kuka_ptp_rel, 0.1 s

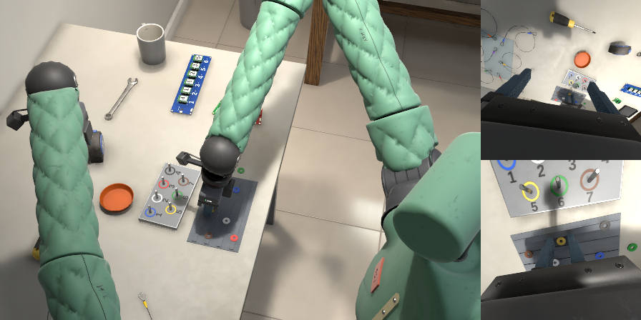R joints -34 133 30 140 95 -55 81, 534 -250 20, 15 -2 -99, -11 -99 0, 26. L joints 116 12 -92 80 114 -97 69, 773 -138 292, 0 0 -100, 0 -100 0, 110. Torso joints 447. Camera 367 578 1254, 7 -62 -78, -99 -12 1

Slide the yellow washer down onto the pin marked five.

R: PTP_REL {A1 -0.07, A2 -0.05, A3 -0.12, A4 0.05, A5 -0.21, A6 0.08, A7 0.07}
